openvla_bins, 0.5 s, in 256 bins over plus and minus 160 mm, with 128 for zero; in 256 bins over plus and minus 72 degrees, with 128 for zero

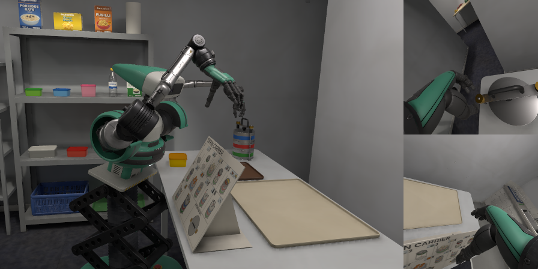R 74 -99 1134, -3 98 21, 92 11 -38, 96, tips 15 -12 123, 21 106 124, 4 106 125, -13 107 122, -28 104 102. L 227 -120 2066, -3 98 21, -74 12 -66, 32, tips 16 -23 124, 24 -71 126, 6 -70 125, -10 -40 66, -21 -39 60. Base. Camera 1312, 3 -98 -21

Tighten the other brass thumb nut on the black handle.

128 128 128 128 128 128 255 128 128 128 128 128 128 128 128 128 128 128 128 128 128 128 128 120 126 128 128 128 87 128 128 128 128 128 128 128 128 128 128 128 128 128 128 128 128 128 128
